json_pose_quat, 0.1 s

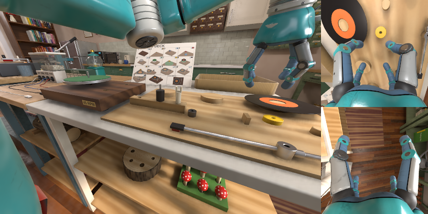R 443 -389 214, 47 -12 -88, -47 -87 -14, 126, tips 0 -73 123, 73 0 123, 0 73 123, -74 0 123. L 519 33 115, 21 -7 -98, -67 -73 -10, 68, tips 0 41 123, 41 0 123, 0 -41 123, -41 0 124. Base. Head 40 23. Camera 149 60 154, 70 59 -39, 65 -76 0
{"right": {"position": [0.443, -0.389, 0.214], "rotation": [0.005, -0.935, 0.255, -0.247], "gripper": 0.126, "thumb": [0.000, -0.073, 0.123], "index": [0.073, 0.000, 0.123], "middle": [0.000, 0.073, 0.123], "ring": [-0.074, 0.000, 0.123]}, "left": {"position": [0.519, 0.033, 0.115], "rotation": [0.008, -0.924, 0.365, -0.111], "gripper": 0.068, "thumb": [0.000, 0.041, 0.123], "index": [0.041, 0.000, 0.123], "middle": [0.000, -0.041, 0.123], "ring": [-0.041, 0.000, 0.124]}, "base": [0.000, 0.000, 0.000], "head": [0.701, 0.405]}

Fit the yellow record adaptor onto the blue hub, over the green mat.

{"right": {"position": [0.442, -0.389, 0.214], "rotation": [0.006, -0.935, 0.255, -0.248], "ring": [-0.074, 0.000, 0.122]}, "left": {"position": [0.519, 0.008, 0.095], "rotation": [0.005, -0.926, 0.374, -0.045], "gripper": 0.069}, "base": [0.000, 0.000, -0.001], "head": [0.700, 0.405]}
